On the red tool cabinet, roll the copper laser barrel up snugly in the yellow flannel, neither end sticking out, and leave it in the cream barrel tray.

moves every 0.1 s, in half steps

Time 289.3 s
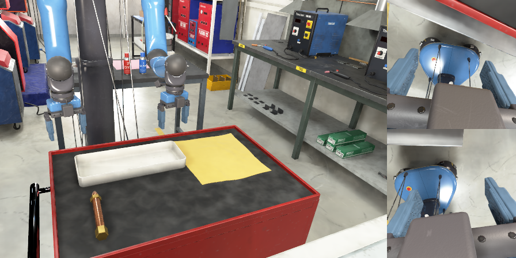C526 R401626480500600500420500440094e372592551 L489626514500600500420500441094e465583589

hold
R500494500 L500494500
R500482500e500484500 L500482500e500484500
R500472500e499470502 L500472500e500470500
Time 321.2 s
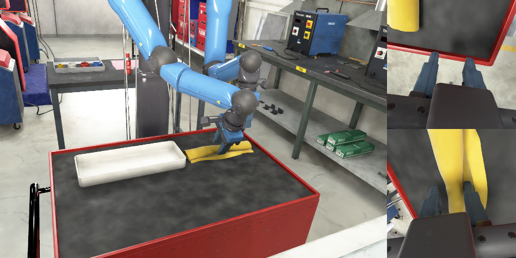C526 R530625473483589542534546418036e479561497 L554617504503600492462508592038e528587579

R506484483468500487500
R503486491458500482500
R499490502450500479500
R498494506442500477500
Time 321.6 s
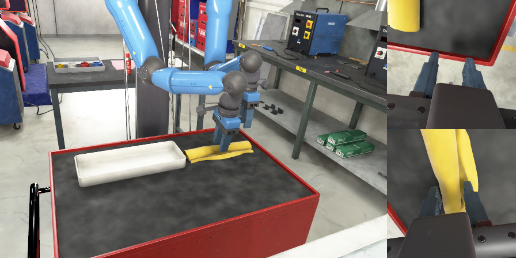C526 R531622471497599509538510408036e469573509 L555617504503600492462508592038e528587579

R498500506431500473500
R496506505426500469500
R498512499439500473500
R503518492458500482471
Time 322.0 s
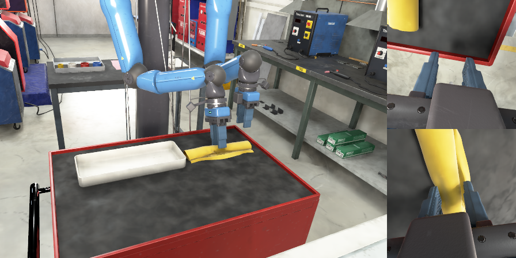C526 R530624471516592463535460415036e452584527 L554617505503600492462508592038e528587579

R504516495476500490500
R499512502492500497465
hold
R499502502
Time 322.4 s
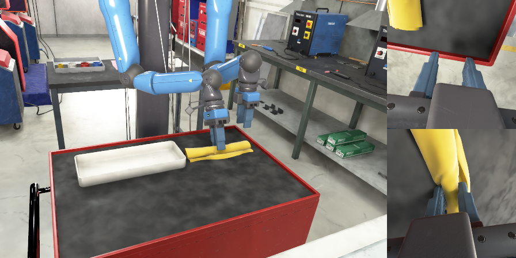C526 R530626471518588457533453418021e448585529 L555617504503600492462508592038e528587579

hold
R499502502502500501500
R501502498515500505500
R501502496530500512500
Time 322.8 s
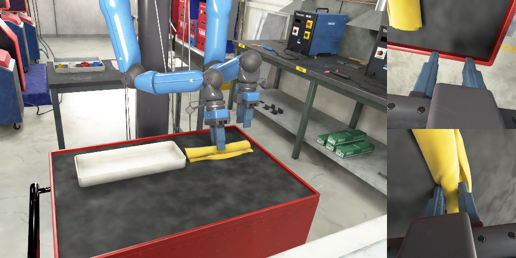C526 R530626471515592464534461415021e449585528 L554617505503600492462508592038e528587579

R502504494544500519500
R502504494551500523500
R501504496555500525500
R501506496558500523500
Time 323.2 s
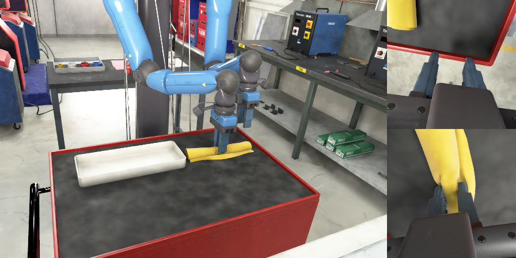C526 R531626470499600501538501407020e463578516 L554617504503600492462508592038e528587579

R501506496556500523500
R501504496550500521500
R501502498542500518500
R501502498535500514500
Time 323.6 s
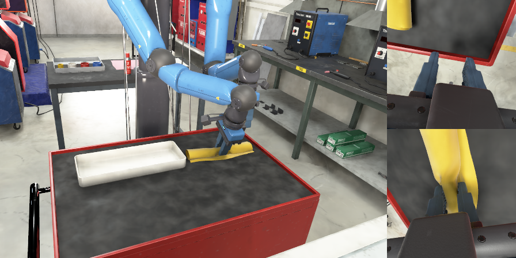C526 R531626469485592536535539415020e477563499 L554617504503600492462508592038e528587579

R500502500524500510515
R497500501511500506500
hold
hold
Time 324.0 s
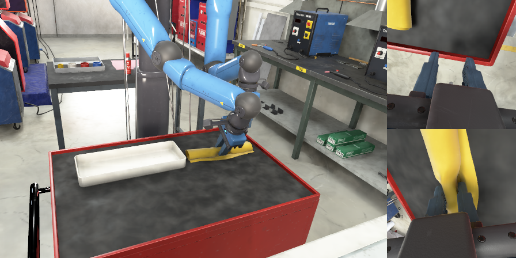C526 R531625469482588544534547419028e482556494 L555617504503600492462508592038e528587579

R500500500
hold
hold
hold
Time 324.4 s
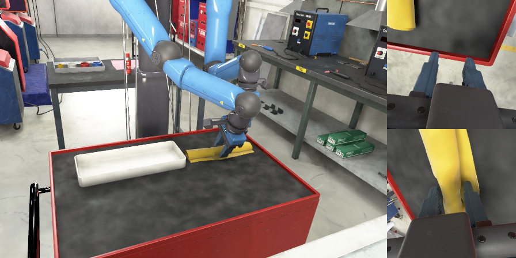C526 R531625469482588544534547418035e482556494 L554617504503600492462508592038e528587579

R500502500
hold
hold
R502492494487500494500
R505484491472500489500
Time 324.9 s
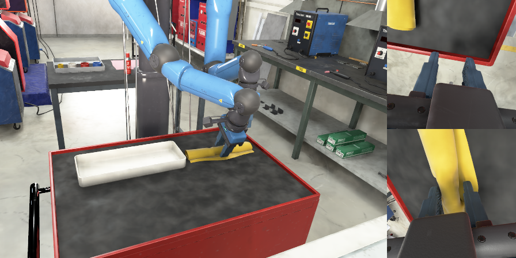C526 R532624468485591537535540415035e480558495 L555617504503600492462508592038e528587579

R503484497463500484500
R499490502456500481500
R496492505452500480500
R498496506446500478500
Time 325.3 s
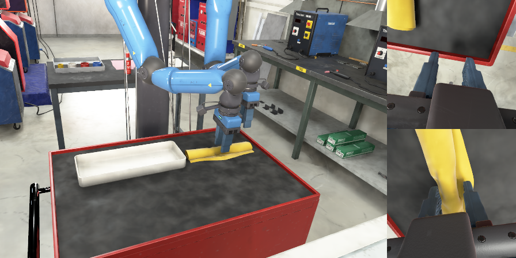C526 R532622468499600504538504408035e469573509 L554617504503600492462508592038e528587579

R499502504432500471500
R499508502426500469500
R501514498439500475500
R502518494460500482471
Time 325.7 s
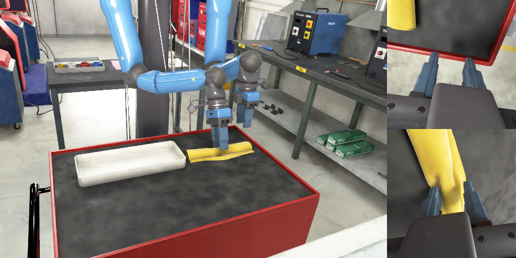C526 R531624469517589458534455417035e452584526 L554617505503600492462508592038e528587579

R503514497480500491500
R499510502494500498465
hold
R499508502
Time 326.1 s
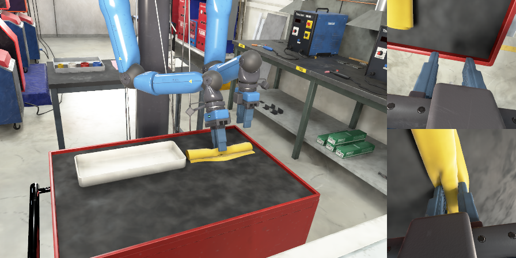C526 R531626468519587454533450420020e448585529 L554617504503600492462508592038e528587579

hold
R500502500504500501500
R501502498519500506500
R501504496534500513500
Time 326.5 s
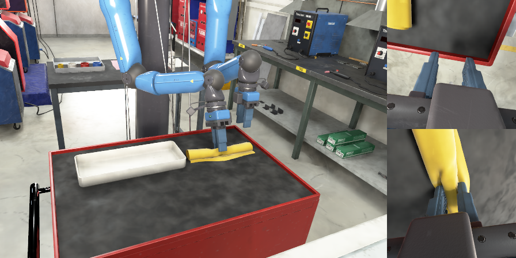C526 R531625468516591462534458416020e450584528 L554617505503600492462508592038e528587579

R504506495546500520500
R504506495553500524500
R501508496558500523500
R501508496558500523500
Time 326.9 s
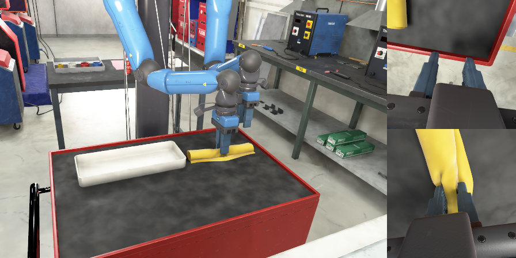C526 R532625467501600499538499407020e465577514 L554617505503600492462508592038e528587579

R499510496555498525500
R499510497550498521500
R500508500542500518500
R500508500535500516500
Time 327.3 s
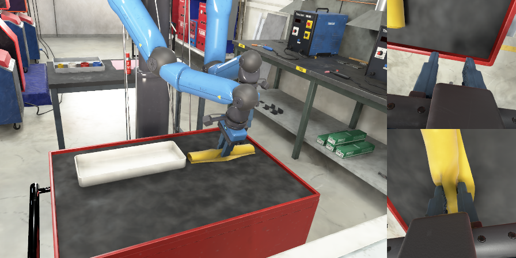C526 R533625466486593534536537414020e478562498 L554617504503600492462508592038e528587579

R497506501524500510515
R497504501
R497502501
hold
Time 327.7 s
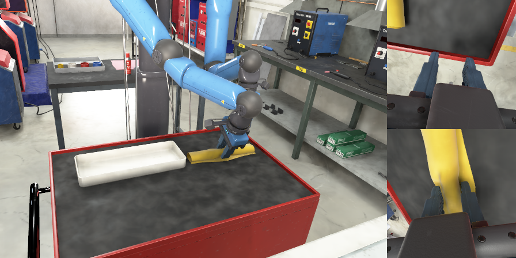C526 R532625466483590541534544417035e483554493 L555617504503600492462508592038e528588579

hold
hold
hold
hold
R503490497489500496500
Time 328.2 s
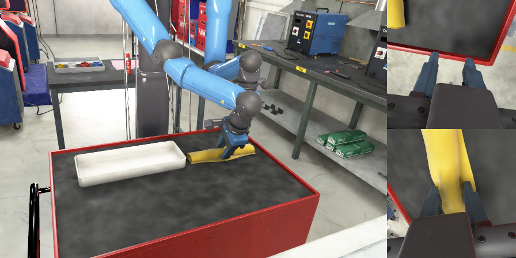C526 R532625466483590540534544417035e483555493 L554617504503600492462508592038e528587579

R504482493476500490500
R501484498467500485500
R497490501460500482500
R496496505454500480500
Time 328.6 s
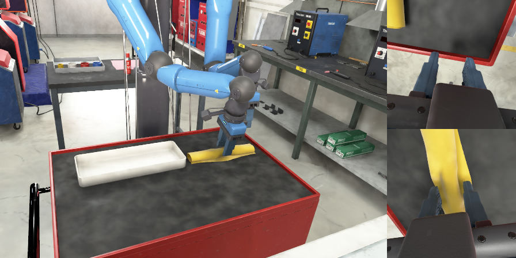C526 R533622465493598518538519409035e474568504 L555617504503600492462508592038e528587579

R498504506446500478500
R499512502446500478500
R501520496458500482500
R502524494472500489471
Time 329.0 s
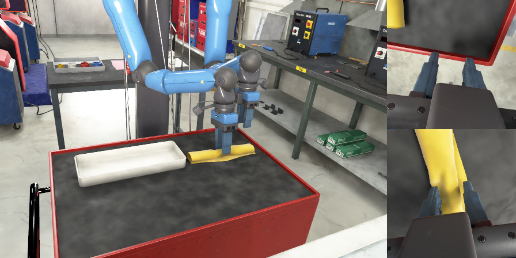C526 R533624466508598481537479410035e461579518 L554617505503600492462508592038e528587579

R500518500485500495500
R496510505494500498465
R498504506500500500500
hold
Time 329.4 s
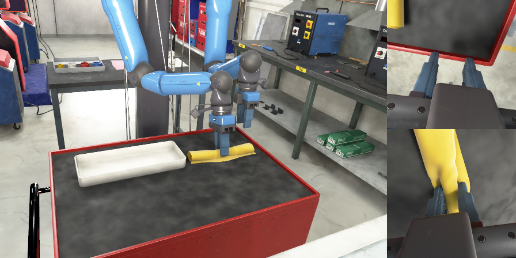C526 R533627466511596474537472411020e458581521 L554617504503600492462508592038e528587579

hold
hold
hold
R498484499
R496462499
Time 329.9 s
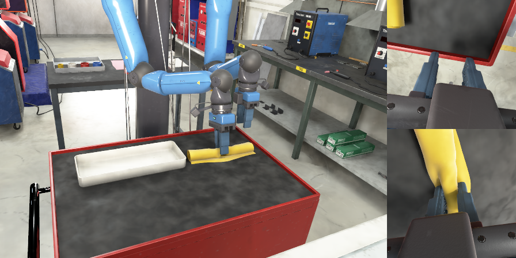C526 R532625466510596475537473411020e458581521 L554617504503600492462508592038e528587579

R490430492
R477408486
R456410475502500501500
R436426464504498501500
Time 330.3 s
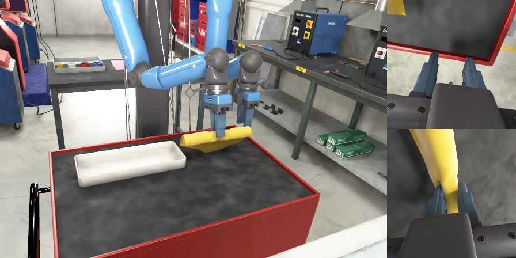C526 R525607462511596476537474411020e458580519 L555617504503600492462508592038e528587579

R422448455504498501500
R412470449503500503500
R406486447505500504500
R406498447505498504500
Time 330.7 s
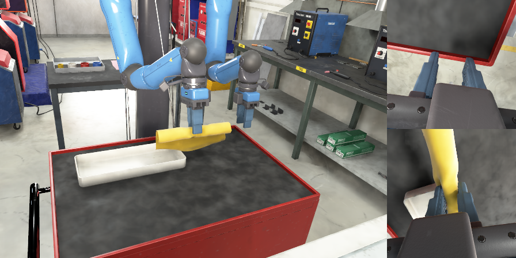C526 R506601451509598480538478410020e453581515 L554617504503600492462508592038e528587579

R408506448504498501500
R408512448503500503500
R409518451503500503500
R411526451503498503500
